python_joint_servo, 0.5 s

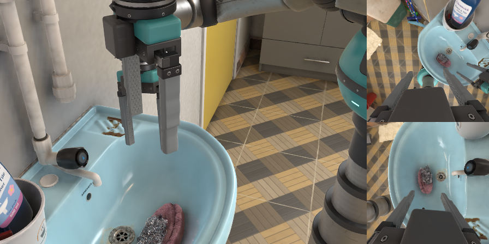R joints 33 62 -30 111 82 -89 3, 378 -239 910, 10 30 -95, 53 -82 -20, 70. L joints 111 4 -95 61 -70 97 -123, 461 -38 1099, 0 0 -100, 0 -100 0, 80. Torso joints 241. Camera 628 317 1365, -42 -71 -56, -86 51 0
right.servo_j([0.578, 1.089, -0.525, 1.941, 1.426, -1.555, 0.058])
right.gripper.move(0.070)
left.servo_j([1.933, 0.067, -1.658, 1.058, -1.226, 1.694, -2.145])
left.gripper.move(0.080)
torso.move(0.241)

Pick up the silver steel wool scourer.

right.servo_j([0.500, 0.893, -0.613, 1.697, 1.362, -1.345, -0.388])
